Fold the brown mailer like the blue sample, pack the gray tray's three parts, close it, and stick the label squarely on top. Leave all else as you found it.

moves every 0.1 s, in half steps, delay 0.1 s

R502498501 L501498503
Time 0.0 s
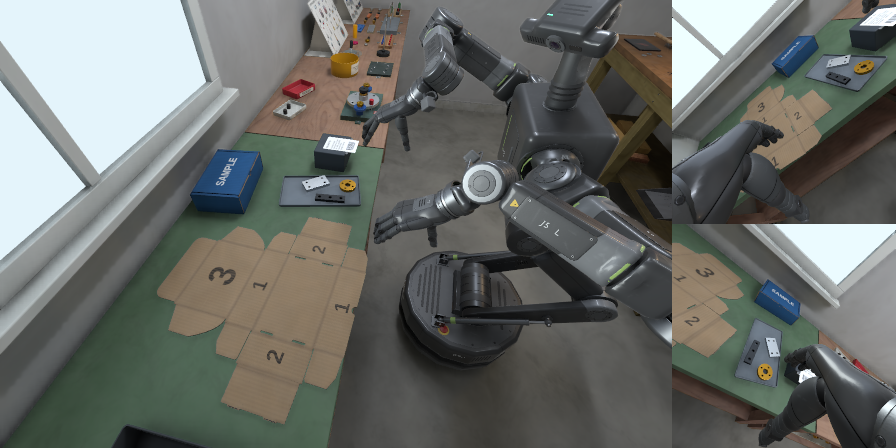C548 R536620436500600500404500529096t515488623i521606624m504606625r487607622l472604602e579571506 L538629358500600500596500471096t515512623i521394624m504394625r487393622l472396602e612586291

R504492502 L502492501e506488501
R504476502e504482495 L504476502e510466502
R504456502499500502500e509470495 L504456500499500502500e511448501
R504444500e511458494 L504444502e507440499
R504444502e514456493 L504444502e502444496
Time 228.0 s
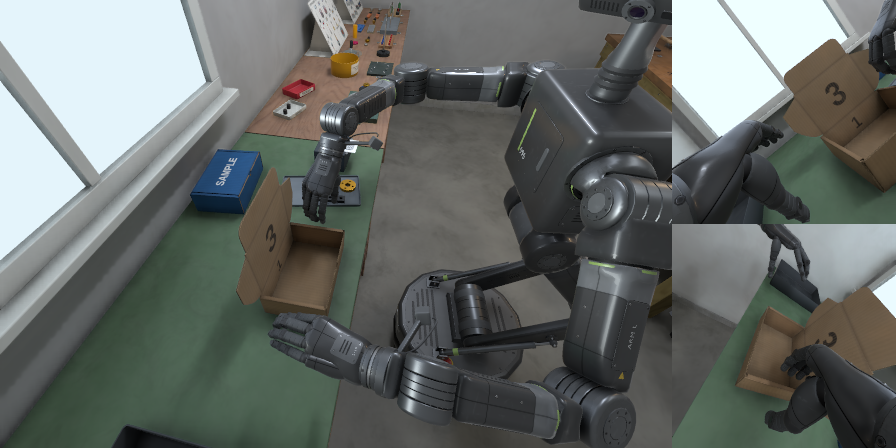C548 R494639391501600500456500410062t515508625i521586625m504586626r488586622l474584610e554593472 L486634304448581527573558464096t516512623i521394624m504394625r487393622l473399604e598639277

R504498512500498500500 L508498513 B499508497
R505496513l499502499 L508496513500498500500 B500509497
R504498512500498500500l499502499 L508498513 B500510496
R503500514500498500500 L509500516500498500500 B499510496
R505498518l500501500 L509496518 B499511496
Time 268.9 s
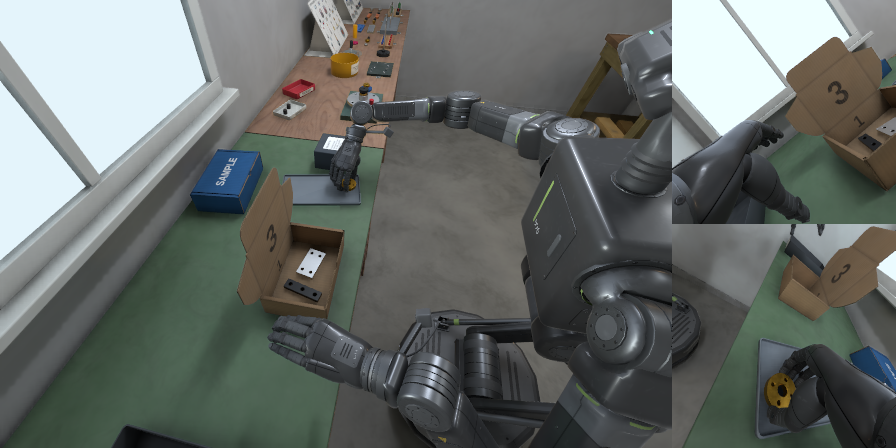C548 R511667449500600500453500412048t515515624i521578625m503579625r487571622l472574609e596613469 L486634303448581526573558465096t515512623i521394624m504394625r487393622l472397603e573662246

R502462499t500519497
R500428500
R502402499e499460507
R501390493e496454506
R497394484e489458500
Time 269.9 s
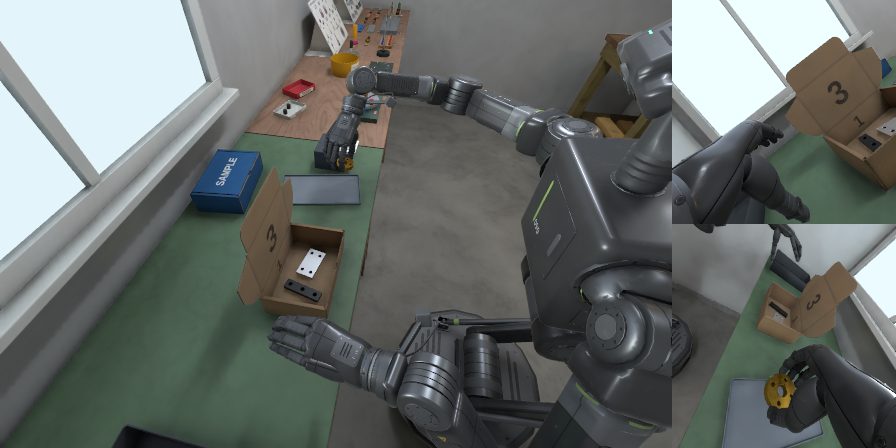C548 R507637436500600500449500414048t515514624i522578625m503578625r487571622l472574609e592601469 L486634303448581526573558465096t515512623i521394624m504394625r487393622l472397603e573662246

R468496398500508500500e456494476
R468494398500508500500e455490472
R468496398500510500500e453492468
R468494398499510503500e451494463
R468496400499508503500e449494459
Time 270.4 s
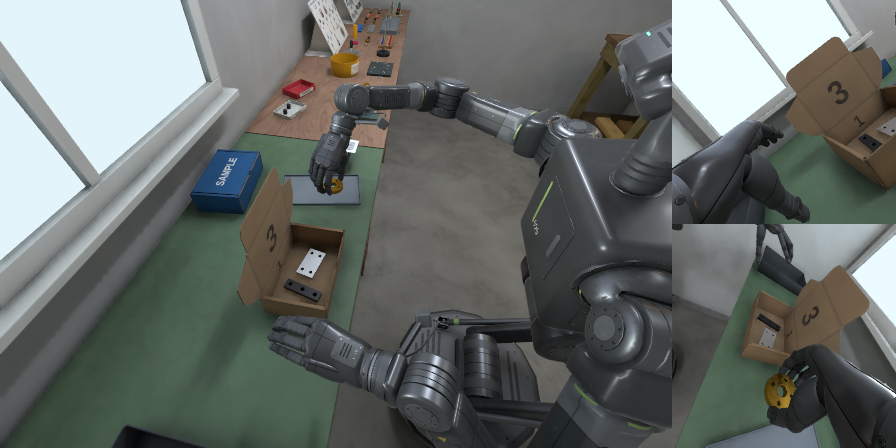C548 R498636410501600500443500418048t515514624i522578625m503578625r487571622l472574609e580600462 L486634303448581526573558465096t515512623i521394624m504394625r487393622l472397603e573662246

R468494400500508500500e446492452
R468496400500508500500e446490448
R468494398499508503500e447488445
R470496399501510502500
R471498406500508500500
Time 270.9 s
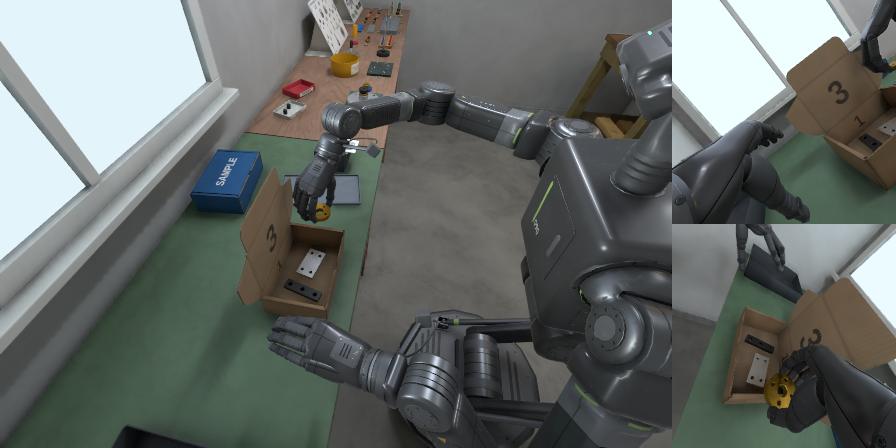C548 R489636384500600500437500422048t515514624i522578625m503578625r487571622l472574609e567598450 L486634303448581526573558465096t515512623i521394624m504394625r487393622l472397603e573662246

R474502417500508500500
R482514440
R492528468
R499530492
Rt501520496i498489498m501492498
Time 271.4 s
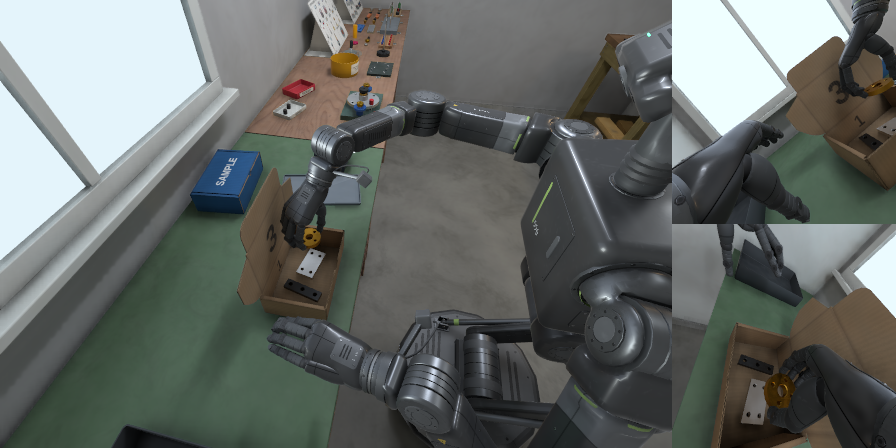C548 R484640368501600500434501425048t515514624i522578625m503578625r487571622l472574609e558598437 L486634303448581526573558465096t515512623i521394624m504394625r487393622l472397603e573662246

R503500501499500503500
R503496501
Rt501521496m501491498
R503504501 L500498500500502500500t500492502i500503501m500503500r500503500l500503501
R503534501t501522496i500488498e499512498 L490500502503512492500t500487501i500508501m500508500r500509500l500507504
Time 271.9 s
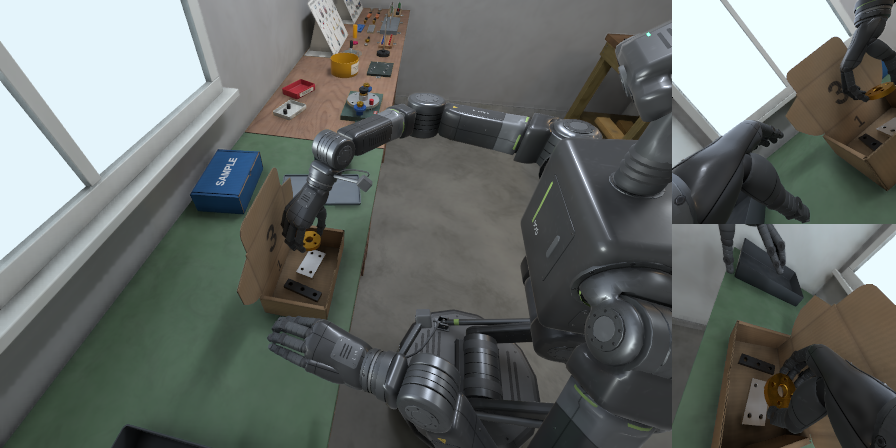C548 R484642368500600500434500425049t515514624i520578625m504578625r487571622l472574609e558600437 L486634303448581526573558465096t515512623i521394624m504394625r487393622l472397603e573662246

R502566499e500528496 L479500503506522484500t499484501i500511501m500512500r500511500l500510505
R500584500e502540495 L472500501510526478500t499488500i500512500m500512500r500511500l500511504
R502582499e502544495 L470500502510528478500t500488500i500511500m500512500r500511500l500510502
R503562501e500534496 L472502501510528478500t500495500i500512500m500512500r500511500l500507501
R503544501 L472500501508528479500t500495500i500505500m500506500r500511500l500504500
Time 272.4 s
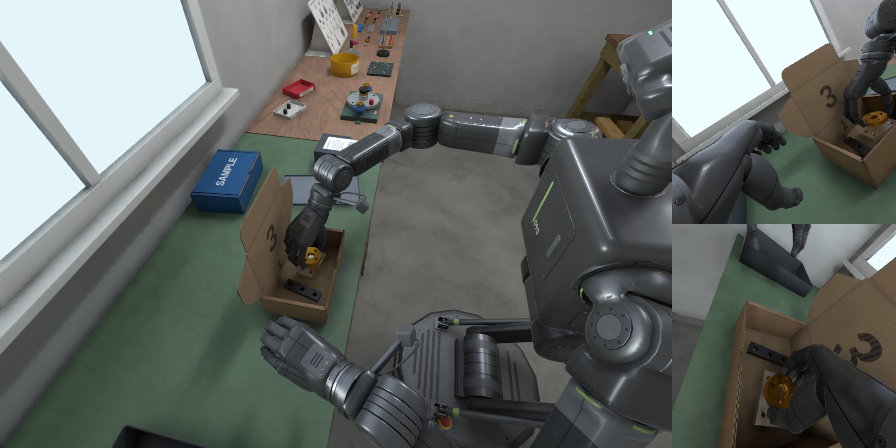C548 R484659368500600500434500425048t515515624i521578625m504579625r487571622l472574609e558607437 L480635304468586540573549453064t515491625i521412625m504412625r487410622l473414609e566655241

R503528501 L471500504509528481500t500497500i500504500m500505500r500505500
R503522501 L471500504511526480500t500496500m500501500r500503500
R503516501 L469504505510528478500t501486498i500508499m500504499
L468506506510528478500t500499500i500501500m500501500
L463506506508528479500t500503500i501500500m500501500
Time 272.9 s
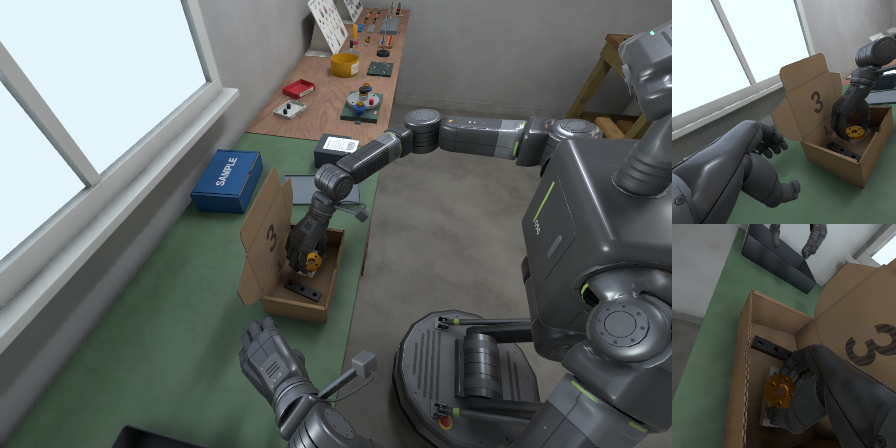C548 R483664368499600500434499425049t515514624i521577625m504578625r487571622l472574609e559610436 L474636305496586552568540439045t515481624i521421625m504419625r487419622l473417609e553648243

L458506508508526479500i500498500
Rt502524496 L443508515507524482500
L428512521507518486500
Rt502525496 L416514527503510492500
L416514527501504497500
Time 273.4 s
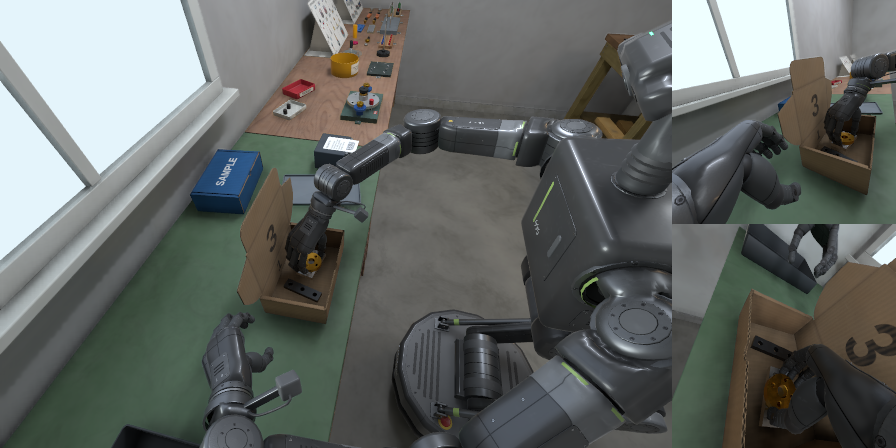C548 R483664367499600500434500425049t515513624i521577625m504578625r487571622l472574609e558610436 L460638308520580556561535428052t515486624i521420625m504419625r487419622l473417609e536638255

L443508519
L476504506498498501500
L497500499
hold
hold
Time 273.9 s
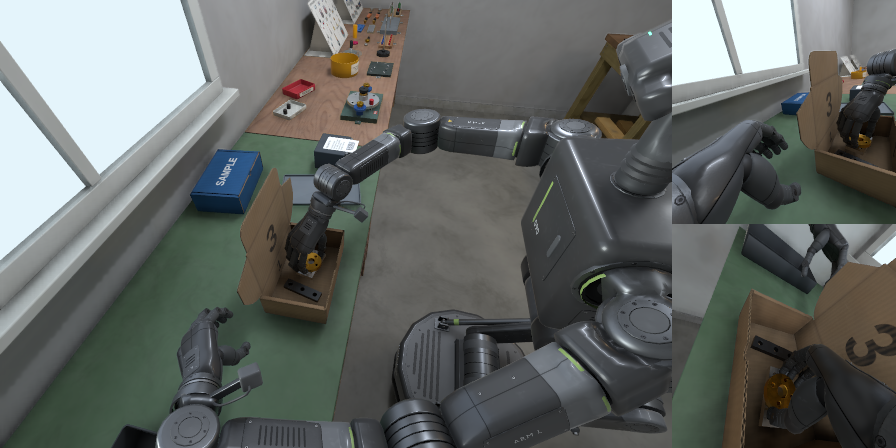C548 R483664367499600500434500425049t515513624i521577625m504578625r487571622l472574609e558610436 L451640311521580556560534428052t515486624i521420625m504419625r487419622l473417609e527629264

hold
Rt501524496i499489499
L500498500
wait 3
Rt501522497i499490499 L506506528
L513514553
Ri499491499m501493499 L520516555
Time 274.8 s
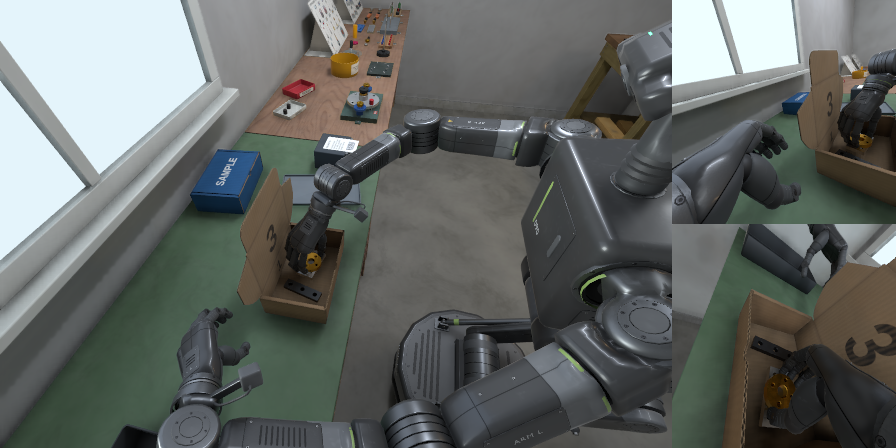C548 R483664367499600500434499425049t515513624i521576625m504578625r487571622l472574609e558610436 L451641312520580556561534428052t515486624i521420625m504419625r487419622l473417609e528630264

R506516504 L524510535498498501500
L535504515497494503500
Rt501521497 L548500505496492506500
L560496506491486510500
L565494513486480513500
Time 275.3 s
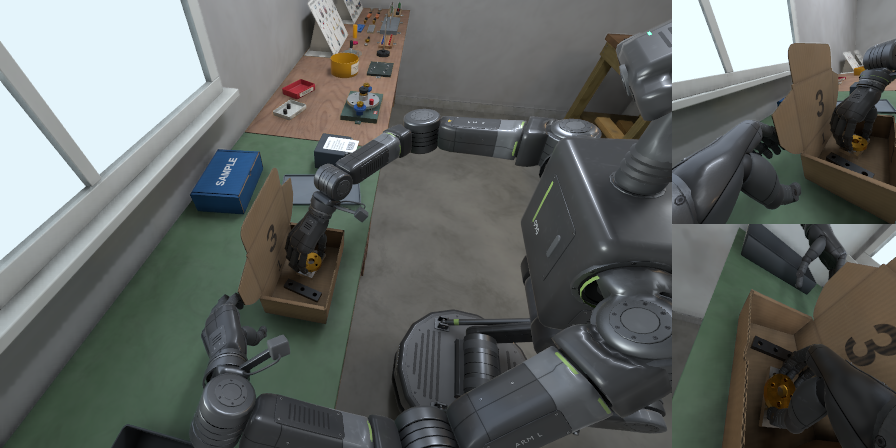C548 R483664367499600500434499425049t515513624i521577625m504578625r487571622l472574609e559610436 L458643320517582555562534429052t515486624i521419625m504419625r487419622l473417609e534640262

L567494527485478515500
L560494537487480515500i502500501
L537494529491488510500
L515494515
hold
